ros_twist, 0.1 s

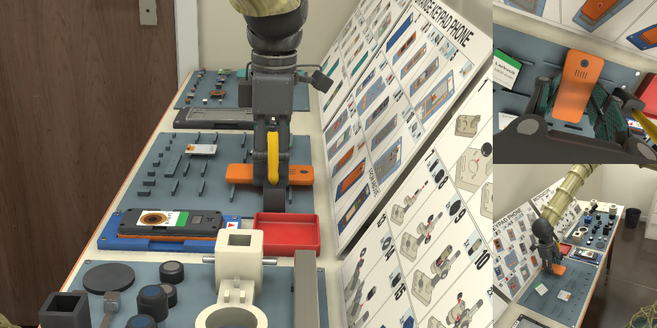R 702 20 31, -1 0 -100, 0 -100 0, 55. Base. Camera 726 -852 404, -6 92 -39, 100 7 0

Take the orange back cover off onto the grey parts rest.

twist: {linear: {x: 0.000, y: 0.000, z: 0.000}, angular: {x: 0.00, y: 0.00, z: 0.00}}
gripper: {position: 0.045}
cmd_vel: {linear: {x: 0.000, y: 0.000}, angular: {z: 0.00}}
